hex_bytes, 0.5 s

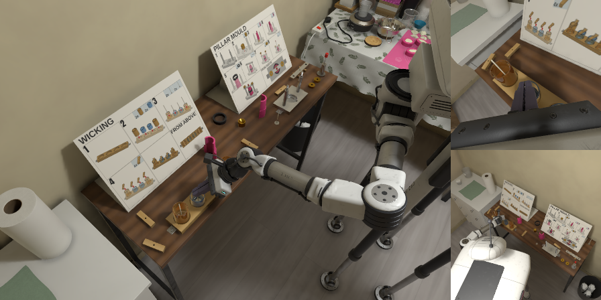R -91 885 510, -74 66 -12, -16 1 99, 1. Base. Camera 961, 0 79 61, 100 0 0

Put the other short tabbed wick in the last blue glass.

8078017F8800800800B68800800800
